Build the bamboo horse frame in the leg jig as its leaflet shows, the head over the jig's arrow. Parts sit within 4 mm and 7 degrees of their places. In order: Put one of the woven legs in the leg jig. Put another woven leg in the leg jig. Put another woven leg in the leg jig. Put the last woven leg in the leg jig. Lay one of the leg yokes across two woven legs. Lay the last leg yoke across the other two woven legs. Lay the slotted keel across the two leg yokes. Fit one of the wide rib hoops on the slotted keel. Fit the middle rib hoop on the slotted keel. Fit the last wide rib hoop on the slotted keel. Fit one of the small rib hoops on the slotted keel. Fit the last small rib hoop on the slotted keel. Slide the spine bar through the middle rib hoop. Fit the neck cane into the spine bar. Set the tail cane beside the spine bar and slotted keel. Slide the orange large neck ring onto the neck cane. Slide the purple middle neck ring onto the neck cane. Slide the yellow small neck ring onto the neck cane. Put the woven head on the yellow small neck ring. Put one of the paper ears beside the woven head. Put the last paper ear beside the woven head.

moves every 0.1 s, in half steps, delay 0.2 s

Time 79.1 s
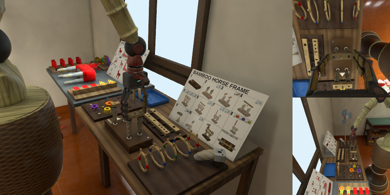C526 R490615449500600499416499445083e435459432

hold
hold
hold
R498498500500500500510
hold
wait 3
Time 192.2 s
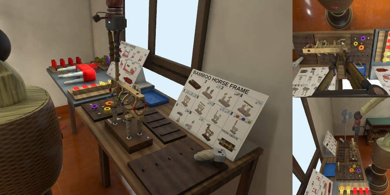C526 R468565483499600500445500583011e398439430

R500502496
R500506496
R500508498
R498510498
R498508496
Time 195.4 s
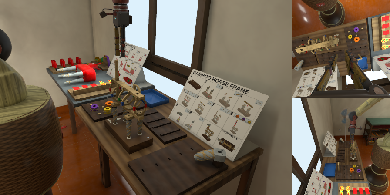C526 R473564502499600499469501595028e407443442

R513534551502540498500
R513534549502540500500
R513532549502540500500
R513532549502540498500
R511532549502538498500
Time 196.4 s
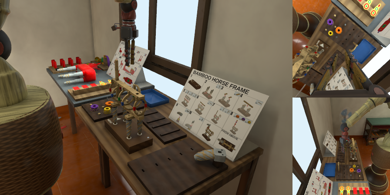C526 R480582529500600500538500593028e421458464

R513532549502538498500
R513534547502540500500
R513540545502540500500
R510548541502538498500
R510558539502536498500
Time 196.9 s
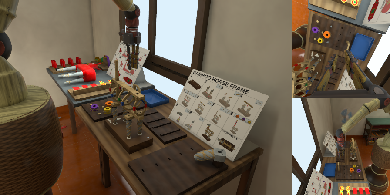C526 R484592542500600499567501574028e427468474

R508564533502530498500
R506566521502520500500
R503556512502510500500
R500540502
R498522498
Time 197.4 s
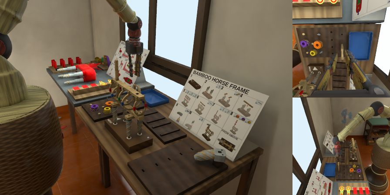C526 R486608551500600499583501555028e431480483

hold
R500498498
hold
hold
hold
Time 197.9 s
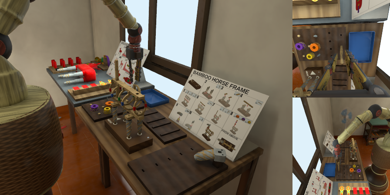C526 R486613551500600500584500554028e432482484

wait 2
R500510498
R500524498
R498536498
R498536500
R498528500
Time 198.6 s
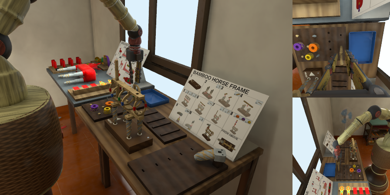C526 R486617551500600500584500555028e433485485

R498518498
hold
hold
hold
R500496498
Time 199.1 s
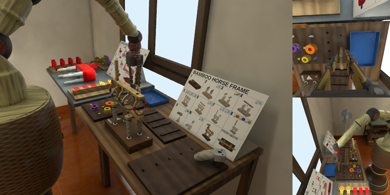C526 R486622551500600500584500555028e434488486

hold
R500496498500500500472
hold
hold
hold
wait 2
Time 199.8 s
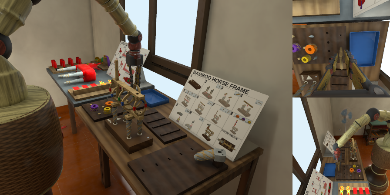C526 R486622552500600500584500555018e434488486

hold
hold
hold
hold
hold
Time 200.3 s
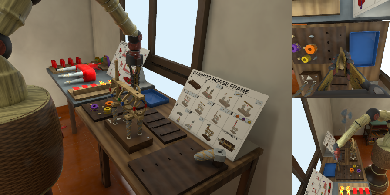C526 R486622552500600500584500555011e434488486

hold
R500490498
R500478498
R501462488
R501454474
R503446449
R504436425
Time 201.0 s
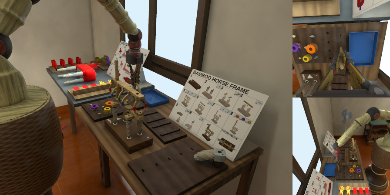C526 R486618551500600500584500555011e433484484

R507428409
R508426401498500500500
R508430399
R509430398496500498500
R509432398
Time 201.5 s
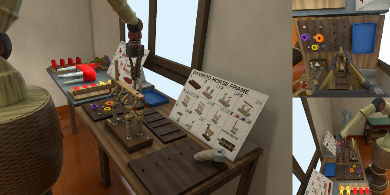C526 R488602531501600501584499555011e429467468

R510432398
R507432397496500500500
R507432395
R509432396
R509432396496500500500
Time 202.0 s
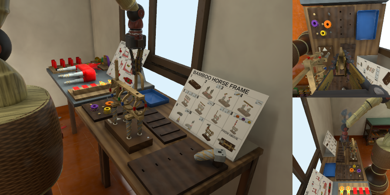C526 R490586506502600499584499554011e422453450

R509432396
R509432396
R509432396
R509432398496500498500
R509434396
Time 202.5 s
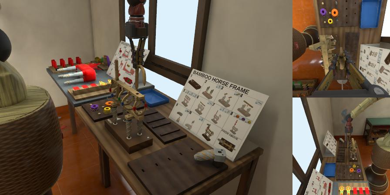C526 R492569480502600498584499555011e413443435

R509436394
R509442394
R509450396
R509468409
R506492427
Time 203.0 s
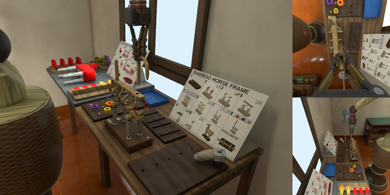C526 R494554454503600498584499555011e403438423

R503512453
R502522478
R499518492
R498508498
hold
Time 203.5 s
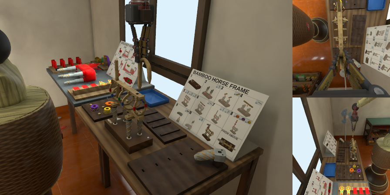C526 R495555441502600497584500554011e404438421

hold
hold
hold
hold
R498498500
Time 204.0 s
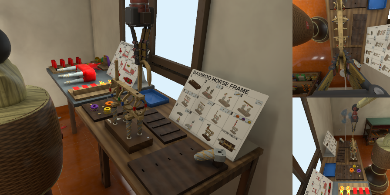C526 R495556441502600496584500555011e404438421

R498498500
R498498500
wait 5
R496498500
R494500503
R493504507
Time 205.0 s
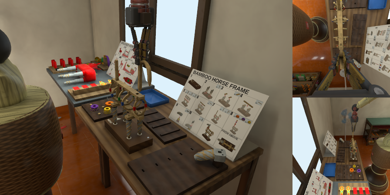C526 R495556441502600496584500555011e404438421

R493504507
R493504507
R493504507
R493504507
R493504507
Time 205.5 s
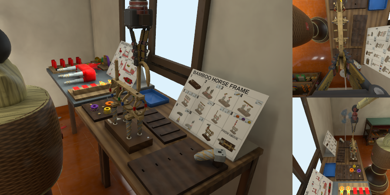C526 R494558443502600496584500554011e404438421

R494502505
R496502502
hold
R498502498
R498504498
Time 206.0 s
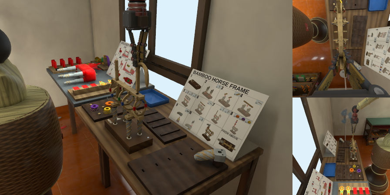C526 R493559445502600496584500555011e404438422

R498508498
R498510498
R498510498
R498508498
R498508498
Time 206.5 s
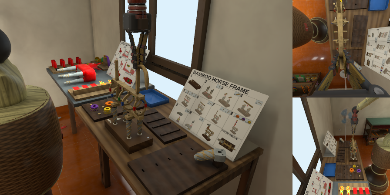C526 R493562445502600496584500555011e405439422

R498510498
R498510498
R498508498
R500508498
R500510498
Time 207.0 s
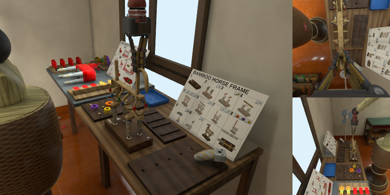C526 R493565445502600496584500555011e406440423

R498510498
R498510498
R498510498
R498510498
R498508498
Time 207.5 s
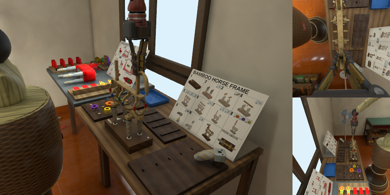C526 R493568445502600496584500555011e408440423

R498508498
R498508498
R498510498
R498510500
R498510500
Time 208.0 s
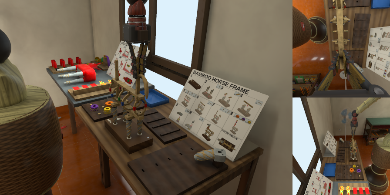C526 R493571444502600496584500555011e409441423

R498508498
R498508498
R498508498
R498510498
R498510498
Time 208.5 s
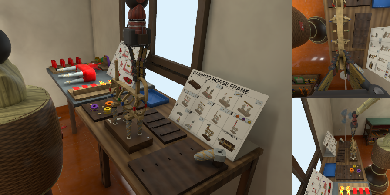C526 R493574444502600496584500555011e411442424

R498510498
R500508498
R500508498
R498510498
R498510500
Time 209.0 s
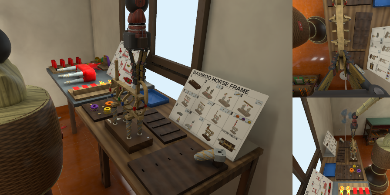C526 R493577444502600496584500555011e413443424

R498510500
R498508498
R498508498
R498502498500500498500
hold
